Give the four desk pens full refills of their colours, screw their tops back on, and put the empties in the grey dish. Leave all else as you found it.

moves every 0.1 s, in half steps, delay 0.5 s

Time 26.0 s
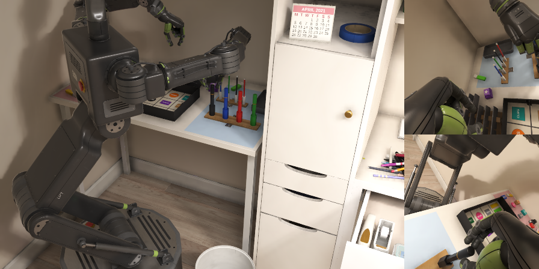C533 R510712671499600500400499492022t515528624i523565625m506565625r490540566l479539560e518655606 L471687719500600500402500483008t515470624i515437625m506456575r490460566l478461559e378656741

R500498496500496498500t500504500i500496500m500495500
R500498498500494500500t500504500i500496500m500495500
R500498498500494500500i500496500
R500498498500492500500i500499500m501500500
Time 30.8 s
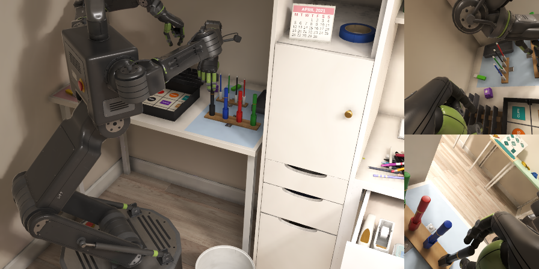C533 R510712671500600500462500407021t515528624i524564625m507565625r490540566l479540559e504653624 L471687719500600500402500483008t515470624i515437625m506456575r490460566l478461559e378656742

hold
hold
R498498498500500500500
hold
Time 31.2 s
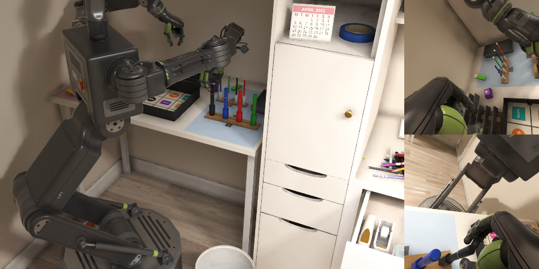C533 R510713671500600499404500471021t515528624i524564625m507565625r490540566l479539559e516655610 L471687719500600500402500483008t515470624i515437625m506456575r490460566l478461559e378656742

hold
hold
hold
R500498496500498500500t500504500i500497500m500496500
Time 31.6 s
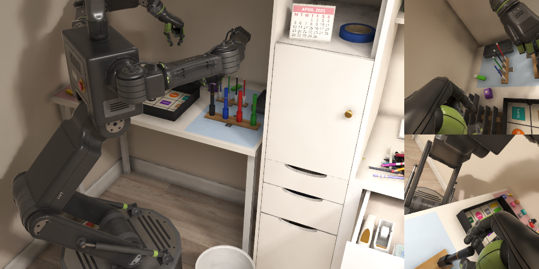C533 R510712671500600500400500492021t515528624i524564625m507565625r490540566l479539559e518655606 L471687719500600500402500483008t515470624i515437625m506456575r490460566l478461559e378656741

R502496496500496500500
R502496496500494500500i500497500m500496500
R500498496502494498500t500503500i500497500m500495500
R498498498502494498500t500503500i500497500
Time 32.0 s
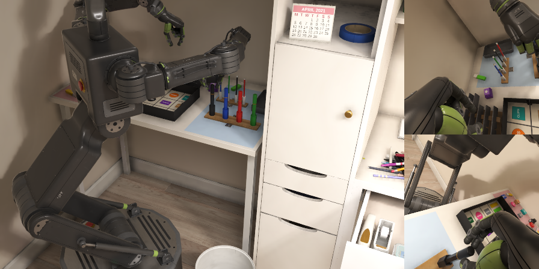C533 R510712671499600500400499492021t515528624i524564625m507565625r490540566l479539559e518655606 L471687719500600500402500483008t515470624i515437625m506456575r490460566l478461559e378656742

R500498498500484500500i500496500
R500498498500444500500i499500500
R498500498500404500500t500507498i499499499m499497498r500500497l500501498
R496500498500384500500t500508497m499496498l501500497
